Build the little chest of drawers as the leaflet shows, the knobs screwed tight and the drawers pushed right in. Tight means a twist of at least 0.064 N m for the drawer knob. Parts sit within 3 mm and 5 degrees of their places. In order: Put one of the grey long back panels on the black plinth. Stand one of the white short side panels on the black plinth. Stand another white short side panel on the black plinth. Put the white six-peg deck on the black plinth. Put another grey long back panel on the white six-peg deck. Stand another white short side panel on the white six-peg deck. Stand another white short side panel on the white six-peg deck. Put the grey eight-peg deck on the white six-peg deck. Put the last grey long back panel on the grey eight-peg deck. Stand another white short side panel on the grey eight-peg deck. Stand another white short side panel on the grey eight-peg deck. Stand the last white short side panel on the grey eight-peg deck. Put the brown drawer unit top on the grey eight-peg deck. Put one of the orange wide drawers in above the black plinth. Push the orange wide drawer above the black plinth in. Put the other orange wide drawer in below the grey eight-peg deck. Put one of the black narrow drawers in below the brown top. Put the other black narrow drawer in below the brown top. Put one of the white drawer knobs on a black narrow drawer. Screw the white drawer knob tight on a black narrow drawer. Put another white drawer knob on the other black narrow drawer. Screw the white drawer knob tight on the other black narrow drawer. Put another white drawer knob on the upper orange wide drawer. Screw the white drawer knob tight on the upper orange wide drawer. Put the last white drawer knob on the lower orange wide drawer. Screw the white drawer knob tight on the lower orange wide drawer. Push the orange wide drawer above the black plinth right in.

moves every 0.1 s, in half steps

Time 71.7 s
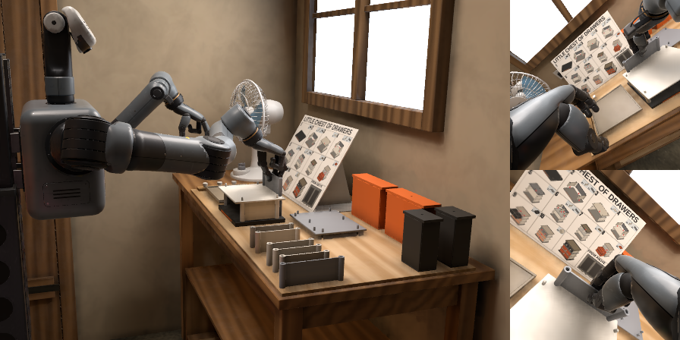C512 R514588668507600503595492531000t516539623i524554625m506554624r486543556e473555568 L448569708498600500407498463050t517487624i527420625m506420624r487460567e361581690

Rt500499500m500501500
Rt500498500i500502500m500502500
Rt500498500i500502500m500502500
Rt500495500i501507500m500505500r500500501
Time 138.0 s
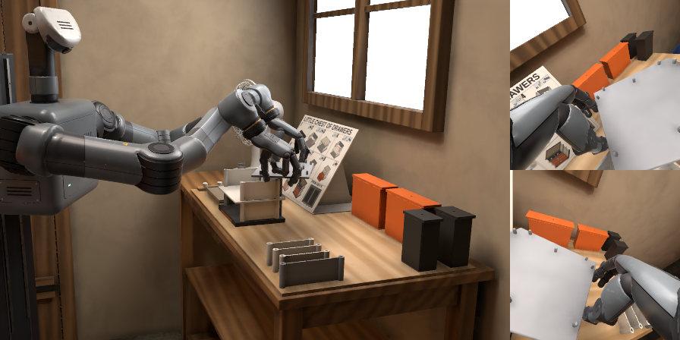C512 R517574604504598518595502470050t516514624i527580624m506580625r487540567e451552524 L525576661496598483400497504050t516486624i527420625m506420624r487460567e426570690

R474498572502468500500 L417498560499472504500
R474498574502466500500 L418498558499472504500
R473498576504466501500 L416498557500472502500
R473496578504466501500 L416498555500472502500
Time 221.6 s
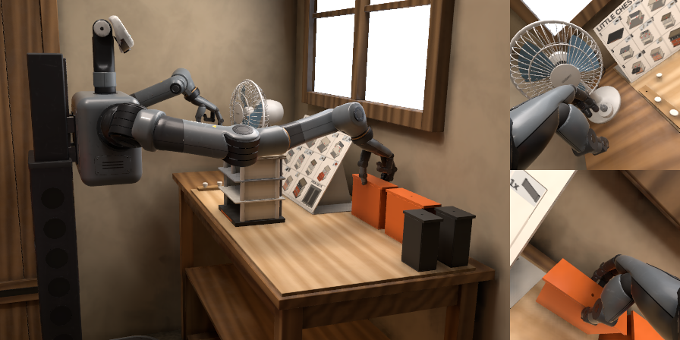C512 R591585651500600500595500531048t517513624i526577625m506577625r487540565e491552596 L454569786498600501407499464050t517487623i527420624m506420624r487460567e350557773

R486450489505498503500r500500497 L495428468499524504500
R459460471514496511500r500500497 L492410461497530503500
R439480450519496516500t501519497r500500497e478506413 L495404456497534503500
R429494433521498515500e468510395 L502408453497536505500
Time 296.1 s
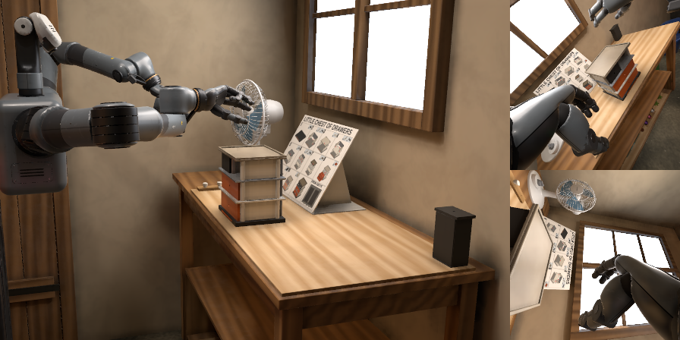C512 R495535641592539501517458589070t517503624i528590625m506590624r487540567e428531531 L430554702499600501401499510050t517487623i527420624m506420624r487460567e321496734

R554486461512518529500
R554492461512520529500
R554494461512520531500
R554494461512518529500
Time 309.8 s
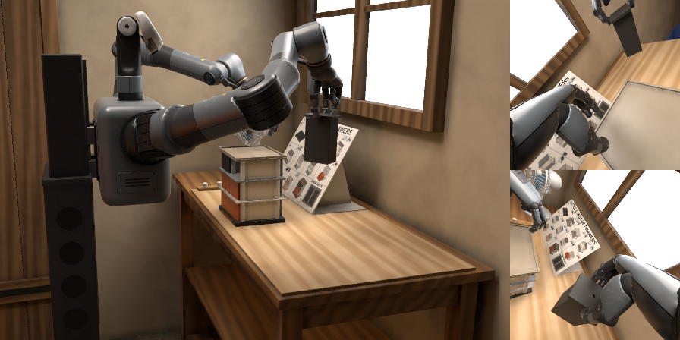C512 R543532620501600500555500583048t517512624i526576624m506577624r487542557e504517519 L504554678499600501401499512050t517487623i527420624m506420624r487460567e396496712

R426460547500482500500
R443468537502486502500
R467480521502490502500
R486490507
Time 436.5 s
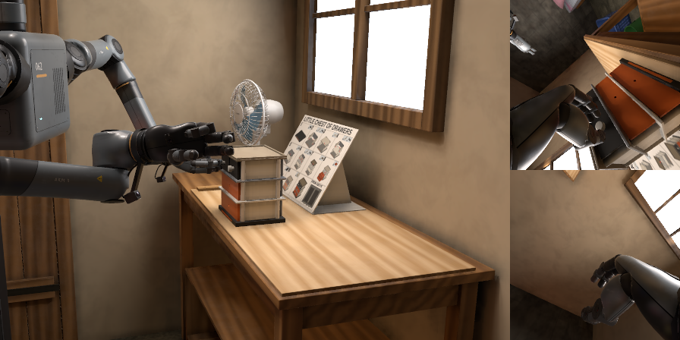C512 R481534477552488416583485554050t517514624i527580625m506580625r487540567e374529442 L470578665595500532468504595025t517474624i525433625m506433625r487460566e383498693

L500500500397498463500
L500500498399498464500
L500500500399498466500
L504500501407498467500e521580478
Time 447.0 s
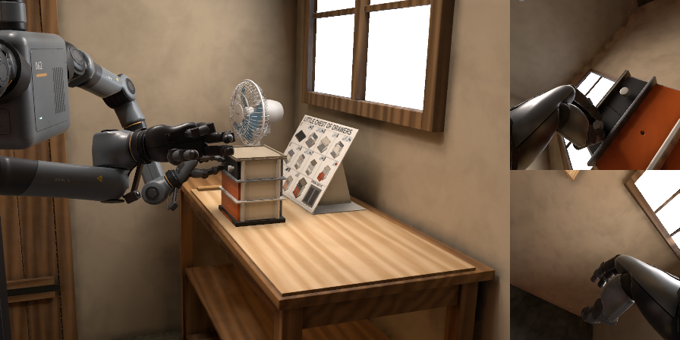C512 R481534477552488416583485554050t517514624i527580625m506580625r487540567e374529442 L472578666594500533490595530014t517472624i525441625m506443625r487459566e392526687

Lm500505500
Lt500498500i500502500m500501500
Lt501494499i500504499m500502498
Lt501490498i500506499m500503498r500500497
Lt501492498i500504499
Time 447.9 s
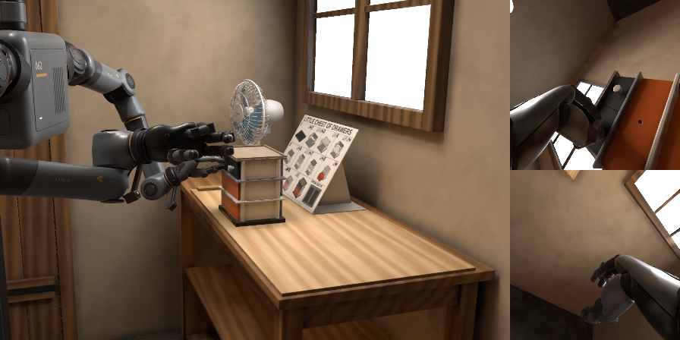C512 R481534477552488416583485554050t517514624i527580625m506580625r487540567e374529442 L472578666594499533481582555010t517469623i525441625m506445624r487459561e392519689

L500502500599502534500
L500502502601502536500t500493498i499506498r500499497
L500502502603500537500t500492498i499507498m500504498
L499502504601500536500r500499498
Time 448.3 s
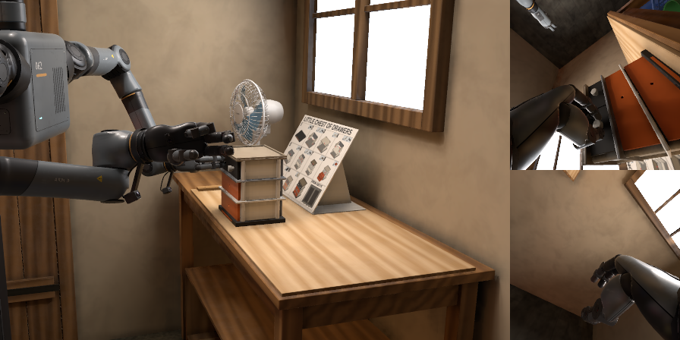C512 R481534477552488416583485554050t517514624i527580625m506580625r487540567e374529442 L473578666594499533468516593010t517469623i525441625m506445624r487458558e386501693

L499502504601502536500r500499498
L499500504601502536500t501491498
L500500502589500532500
L500498500574502526500
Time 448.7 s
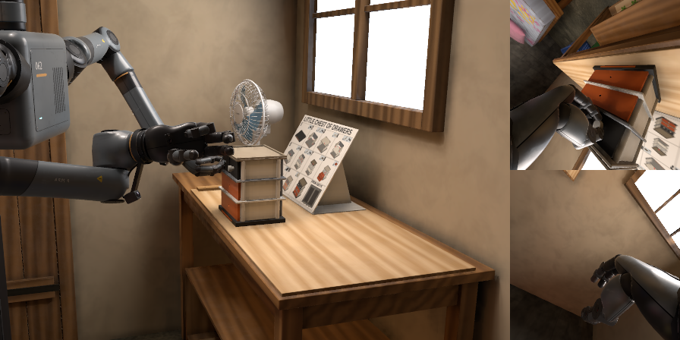C512 R481534477552488416583485553050t517514624i527580625m506580625r487540567e374529442 L473578667595499533473443577010t516469623i525441625m506445624r486457556e379490693

L500498500567502523500
L500498500563500522500
L500498500561500520500
L500498500563500520500
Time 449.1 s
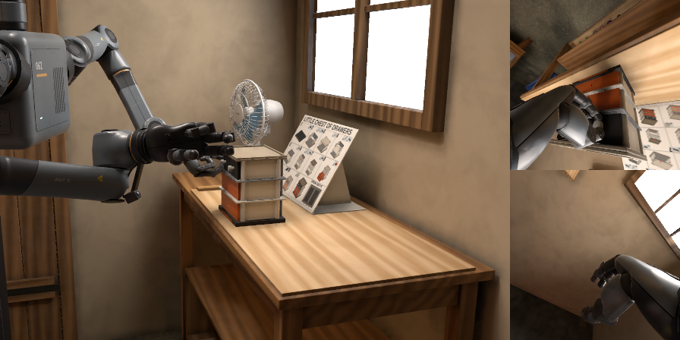C512 R481534477552488416583485554050t517514624i527580625m506580625r487540567e374529442 L473578667595499532486410541010t516469623i525441625m506445624r486457556e378489692

L500498500567500521500
L500500502580498528500e550526497
L500500502594498531500
L500498500601500534500
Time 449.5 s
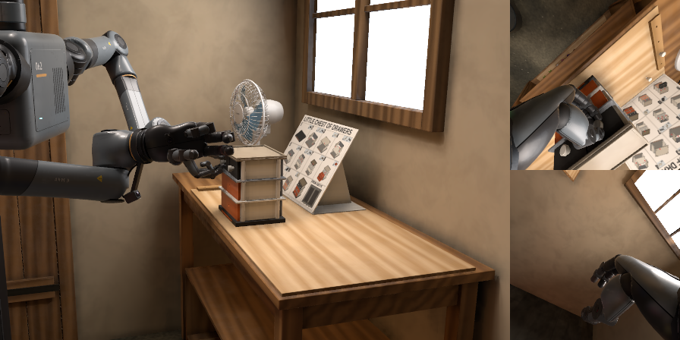C512 R481534477552488416583485554050t517514624i527580625m506580625r487540567e374529442 L473578667595500532505401484010t516469623i525441625m506445624r486457556e388494692

L500498500603498535500
L500498500605498533500m500503499e596562466
L500496500602498530500
L502494498585498525500
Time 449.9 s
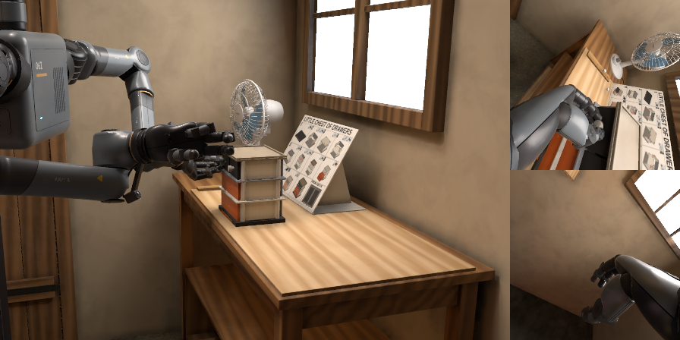C512 R481534477552488416583485554050t517514624i527580625m506580625r487540567e374529442 L472578667595501532527443422010t516469623i525441625m506445624r486457556e406506686

L503496497562498518500
L500496498535498510500
hold
L500498500502500498500t501493498m500502499
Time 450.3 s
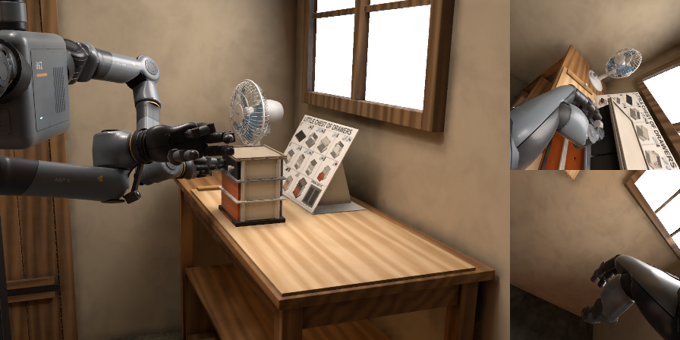C512 R481534477552488416583485554050t517514624i527580625m506580625r487540567e374529442 L472578667594501533532471410010t516469623i525441625m506445624r486457556e412511682

Lt501494498i500505498
Lt501495499i500504499m500501500
Lt500498500i500502500
Lt500500501i500499500m500499500
Lt500501500i500499500
Lt500501500i500498500m500498500
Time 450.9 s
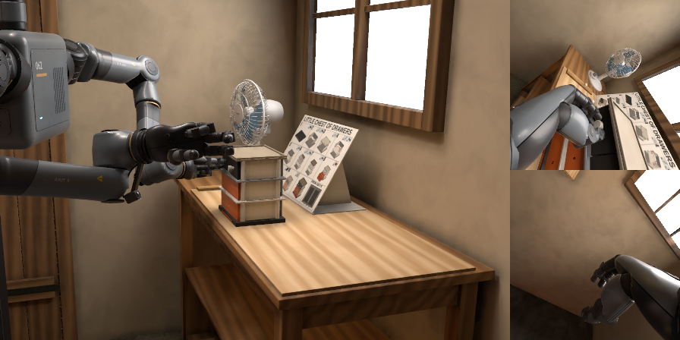C512 R481534477552488416583485554050t517514624i527580625m506580625r487540567e374529442 L472577667594500533531471410012t516471624i525440625m506444625r486457556e412511682

Lt500502500i500498500m500497500
Lt500505500i501494500m500493500r500500501
Lt500504500i501494500m500489500r500501505
Lt501501500m500490500
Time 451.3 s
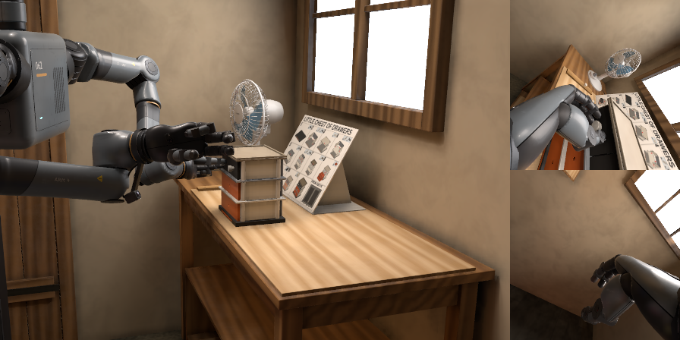C512 R481534477552488416583485554050t517514624i527580625m506580625r487540567e374529442 L473577667594500533531471410023t516475624i525435625m506436625r487458558e412511682

Lm500496500r500501505
Lr500501505
L498500500m500502500r500501505
L498500500498500500500
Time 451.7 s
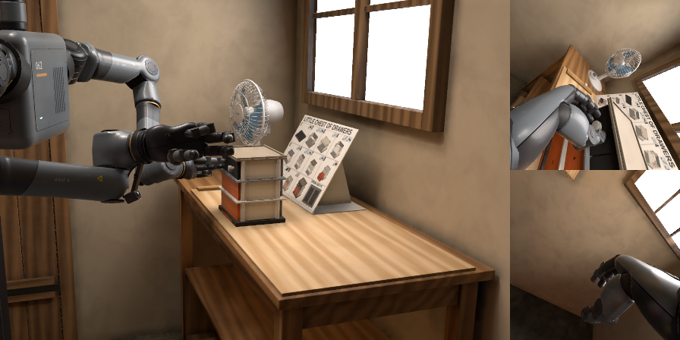C512 R481534477552488416583485554050t517514624i527580625m506580625r487540567e374529442 L472577667594500533531471410025t517474624i525433625m506432625r487460565e412511682

L492500498481500494500
L486500497460500487500r500500501
L486500497433500477500e452462531
L488502497411500468500e437446535
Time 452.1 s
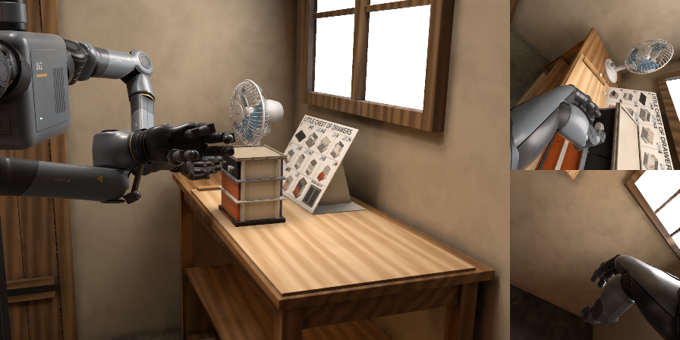C512 R481534477552488416583485554050t517514624i527580625m506580625r487540567e374529442 L470578666595500533525436428025t517474624i525433625m506433625r487460567e406507686

L494500499401500466500
L498500500399500466500
L500500500399502466500
L500500500399502466500
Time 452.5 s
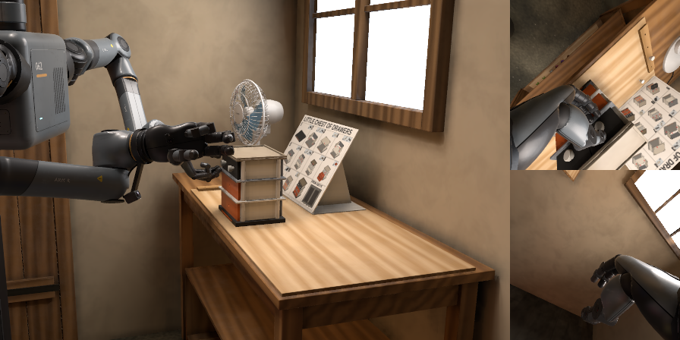C512 R481534477552488416583485554050t517514624i527580625m506580625r487540567e374529442 L470577666594499533501400493025t517474624i525433625m506433625r487460567e388495692

L500500500410502470500
L500502500424504475500
L500502500433504477500
L500502502437502480500
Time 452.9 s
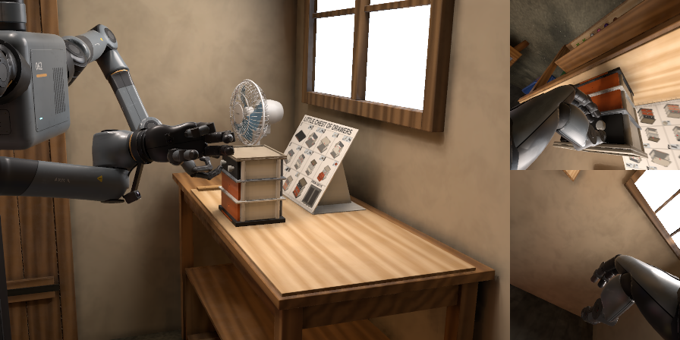C512 R481534477552488416583485554050t517514624i527580625m506580625r487540567e374529442 L470577666594499533482414547025t517474624i525433625m506433625r487460567e377488692

L500504502435502480500
L500504502433502477500
L500502500427502476500
L502502498414502471500
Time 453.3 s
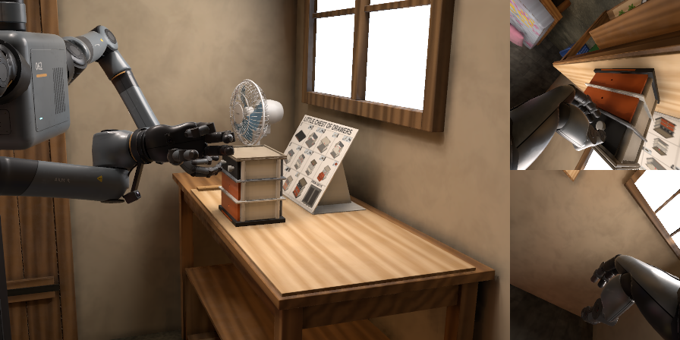C512 R481534477552488416583485554050t517514624i527580625m506580625r487540567e374529442 L470578666595499532472447580025t517474624i525433625m506433625r487460567e378489693

L502502500403500466500e540544503
L500502498399500466500
L500498498399500464500
L500500498399500464500
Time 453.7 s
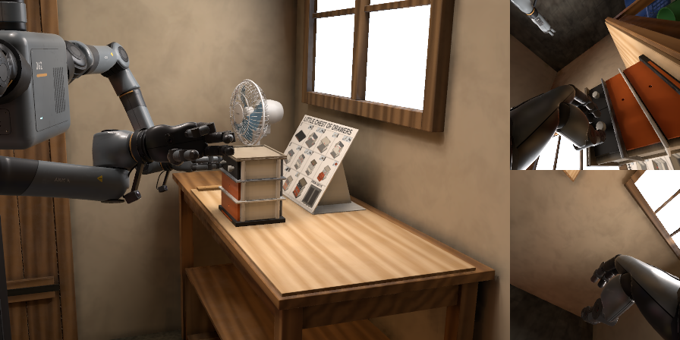C512 R481534477552488416583485554050t517514624i527580625m506580625r487540567e374529442 L470578665595500532470531590025t517474624i525433625m506433625r487460567e386501693

L500500500397498463500
L500500500397498463500
L504500501407498467500
L509500504426498474500
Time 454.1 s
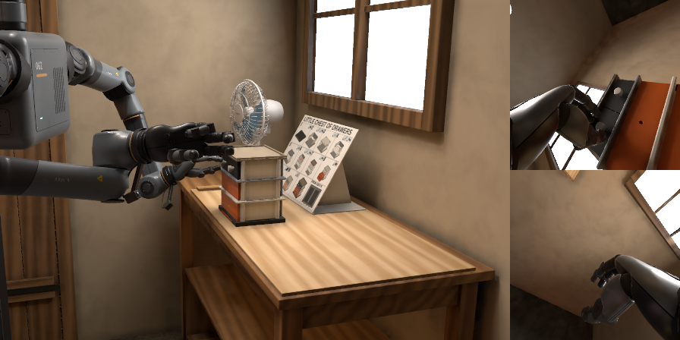C512 R481534477552488416583485554050t517514624i527580625m506580625r487540567e374529442 L470578666595500531485588545025t517474624i525433625m506433625r487460567e391520689

L513500505451496481500
L511500505475496491500
L508500502
L504500501
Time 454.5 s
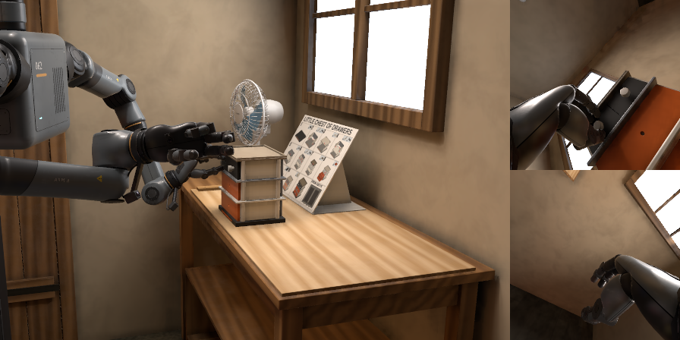C512 R481534477552488416583485554050t517514624i527580625m506580625r487540567e374529442 L472578666594499533490595530023t517473624i525433625m506433625r487460567e392526687

Lt500501500
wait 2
Lt500496500i499506500m500504500
Lm500505500
Lt500495500i499507499m500505500
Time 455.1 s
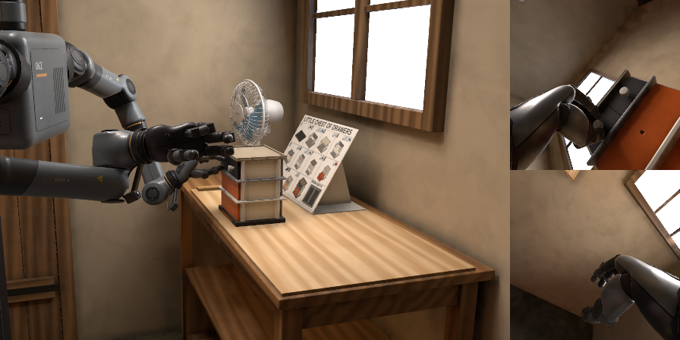C512 R481534477552488416583485554050t517514624i527580625m506580625r487540567e374529442 L472578666594499533490595530016t517470624i525438625m506437625r487460567e392526687

Lt500501500i499507499m500505500
Li499506500m500505500
Li500500499m500505500
Li500499500m500505500
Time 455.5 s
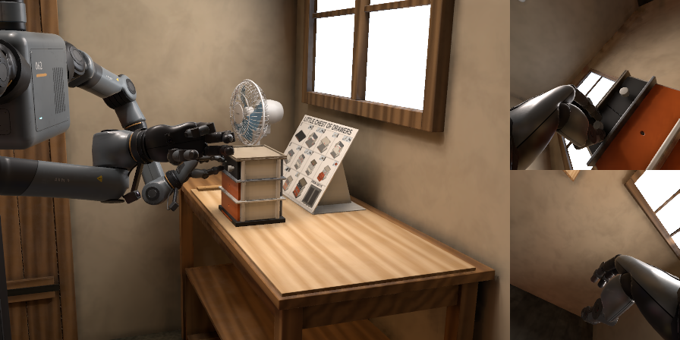C512 R481534477552488416583485554050t517514624i527580625m506580625r487540567e374529442 L472578666594499533490595530013t517472624i525441625m506443625r487460567e392526687

Lm500505500
Lt500497499i500501500m500501499
Lt501493499i500503499m500502498r500500498
L500500500507500504500t501492499i500503499r500500497
L500500500528500510500t500494499m500503499r500500497
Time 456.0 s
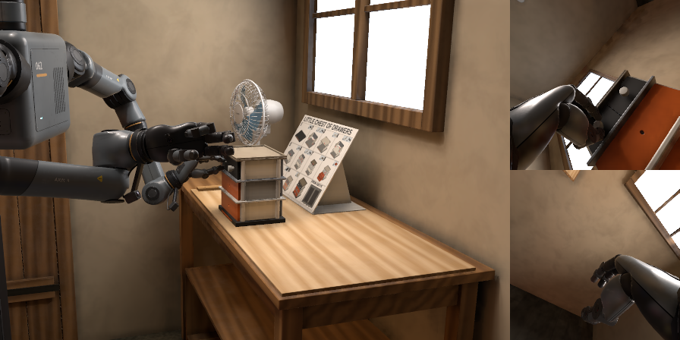C512 R481534477552488416583485554050t517514624i527580625m506580625r487540567e374529442 L472578666594500533489594532011t517470624i525441625m506444625r487460565e392525687

L500500500553500518500t500494499i500503499m500504499r500500497
L500500500578502527500t500493498i500504499m500504498r500500497
L502500502595502533500t500492498m500505498r500500497
L500502502603502535500t500491497i500505498r500500497
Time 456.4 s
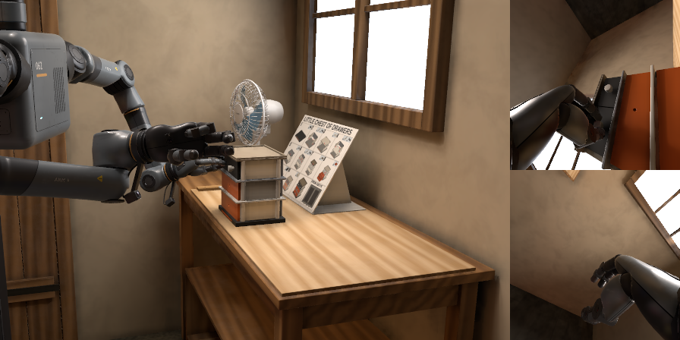C512 R481534477552488416583485554050t517514624i527580625m506580625r487540567e374529442 L472578666594499533474561575010t517469624i525442625m506444625r487460561e390513691

L500500502605500535500t500490497r500500497
L500500502604500537500m500505497
L500500502597502535500r500499498
L498500502574502526500
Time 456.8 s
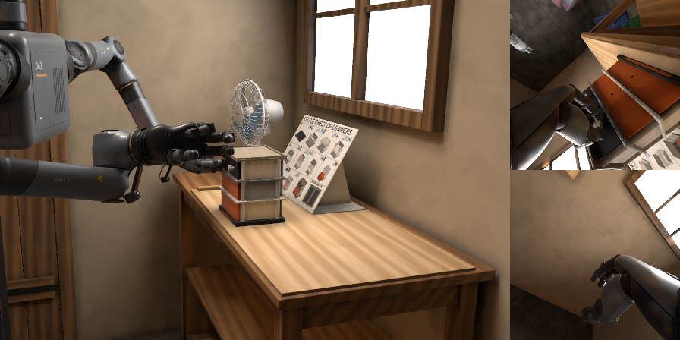C512 R481534477552488416583485554050t517514624i527580625m506580625r487540567e374529442 L473578667594499533467493594009t517469623i525442624m506444624r487459558e382495693

L498498500549502519500
L500500500525502509500t499492498m500503499r500499499
L500500500505500503500t498494498i500504499
Li500505499
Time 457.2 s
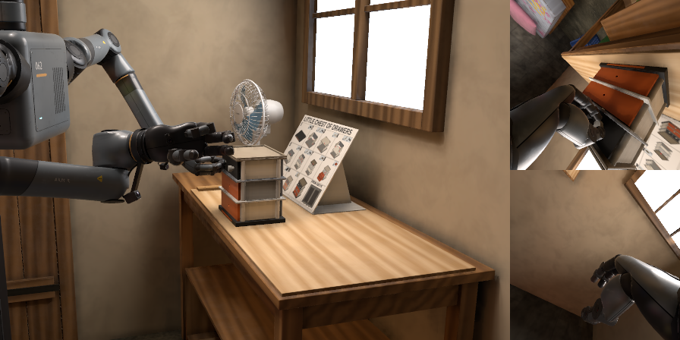C512 R481534477552488416583485554050t517514624i527580625m506580625r487540567e374529442 L473578667595499532471461587009t518469623i525441624m506445624r487458557e380491693

Lt498492498r500499500
Lt499495499i500503499m500502499
Lt500499500i500500499m500501500r500501500
Lt500501500i500499500m500499500r500501500
Lt500501500i500498500m500498500
Lt500502500i500498500m500497500
Lt500503500i500497500m500497500
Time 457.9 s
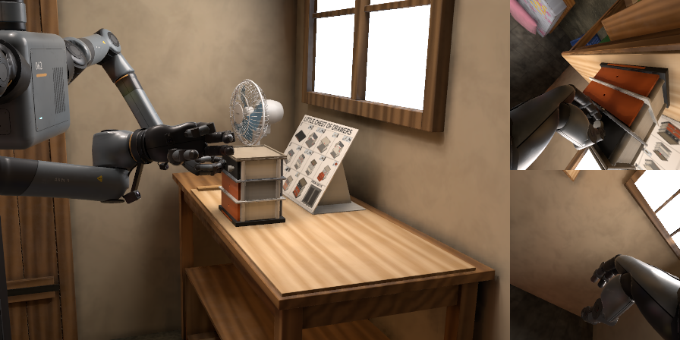C512 R481534477552488416583485554050t517514624i527580625m506580625r487540567e374529442 L472578667595499532470461587013t518471624i525439625m506444624r487458557e380491693

Lt500505500i501494500m500490500r500501503
Lt499503500r500501505
Lt499500500r500501505
Lr500501506
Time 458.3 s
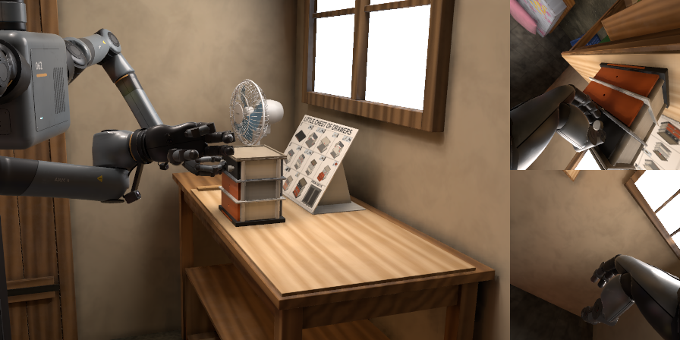C512 R481534477552488416583485554050t517514624i527580625m506580625r487540567e374529442 L473578667595500532470461587025t517475624i525433625m506434624r487459561e380491693

hold
Lr500500504
L498500500493500496500
L491500496474500490500
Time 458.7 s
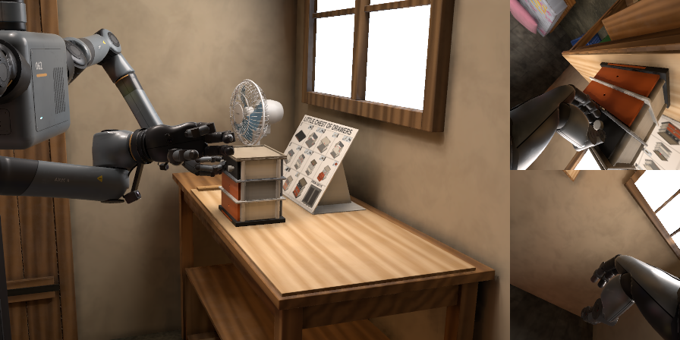C512 R481534477552488416583485554050t517514624i527580625m506580625r487540567e374529442 L472578667595499532470463588024t517474624i525433625m506433624r487460566e380492693

L487500495449500483500
L489500495420500472500
L493500496403500466500
L497502497397500465500e541584492
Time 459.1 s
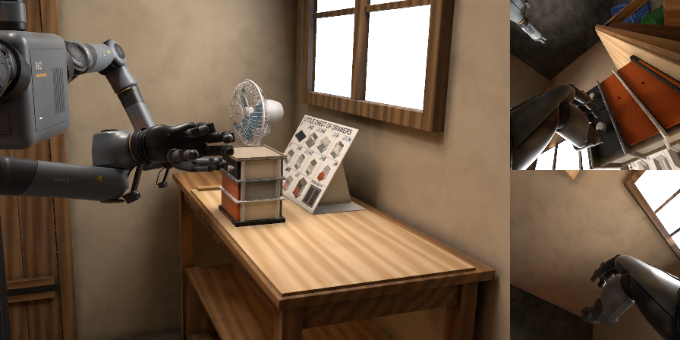C512 R481534477552488416583485554050t517514624i527580625m506580625r487540567e374529442 L470578666595500532469520593024t517474624i525433625m506433624r487460567e384502693

L500500500396498463500
L500498498396498463500
L502498500405498465500
L510498502424498471500
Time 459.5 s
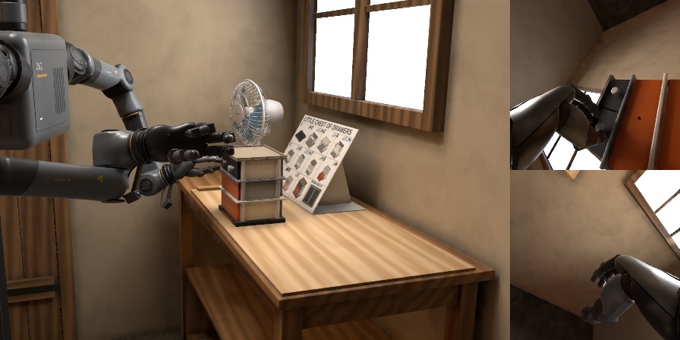C512 R481534477552488416583485554050t517514624i527580625m506580625r487540567e374529442 L470578665595500532480579558024t517474624i525433625m506433624r487460567e390520690

L513500505449498481500
L511500505475498491500
L508500502
hold
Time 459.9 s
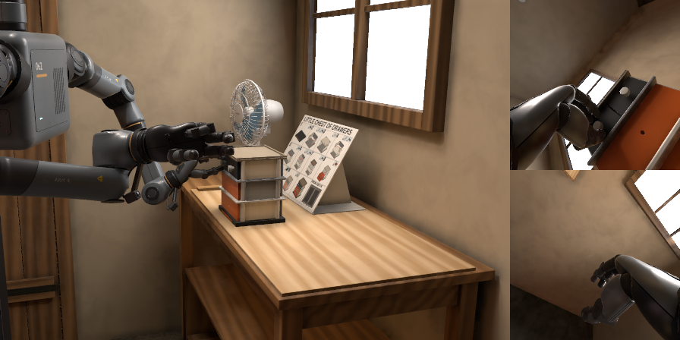C512 R481534477552488416583485554050t517514624i527580625m506580625r487540567e374529442 L472578666594499533490595530023t517472623i525433625m506433624r487460567e391526688

L502500500500500500500
Lt500502500
hold
Lt500497500i500504500m500504500
Li500505500
Lt500496500i500505500m500504500
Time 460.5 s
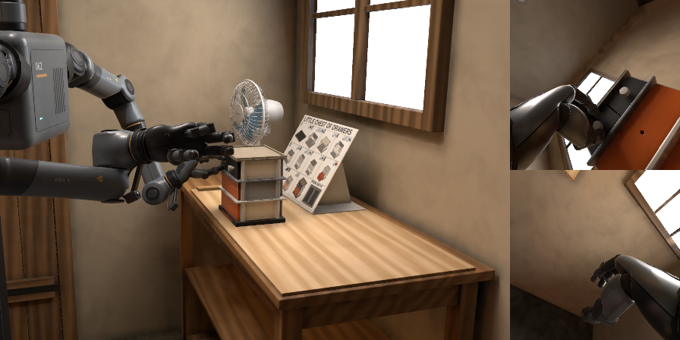C512 R481534477552488416583485554050t517514624i527580625m506580625r487540567e374529442 L472578667594499533490595530019t517471623i525436625m506436624r487460567e391526687

Lt500502500i500505500m500504500
Li500505500m500504500
Li500505500m500505500
Li499505500m500505500
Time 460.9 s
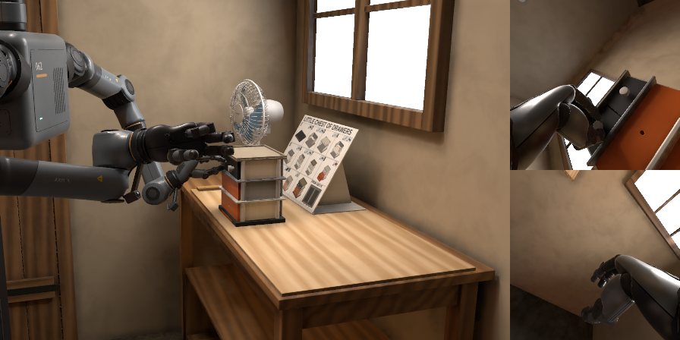C512 R481534477552488416583485554050t517514624i527580625m506580625r487540567e374529442 L472578666594499533490595530014t517472623i524442625m506441624r487460567e391526687

Li499506500m500505500
Li500501499m500502500
Lt501494499i500503498m500501499r500500499
Lt501487497i500505497m500504497r500500497
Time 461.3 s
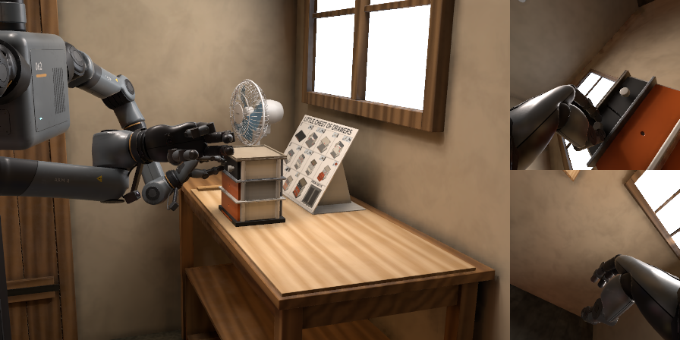C512 R481534477552488416583485554050t517514624i527580625m506580625r487540567e374529442 L472578666594499533490595530012t517473623i524444625m506444625r487460567e391526687

Lt502483495i499508497m500507496
L500500500505500503500r500500497
L498500500521500507500i499509497r500500497
L498500500540500513500t501486496r500500497
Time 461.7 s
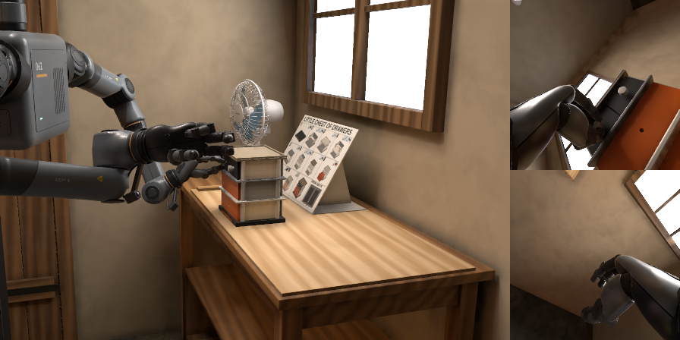C512 R481534477552488416583485554050t517514624i527580625m506580625r487540567e374529442 L472578666594499533488592537009t517469623i524444625m506444624r487460563e391525688

L500500500559500521500m500507497r500500497e499448514
L500500500572500526500
L500502502578500527500t499486496r500499497
L498502502580502528500
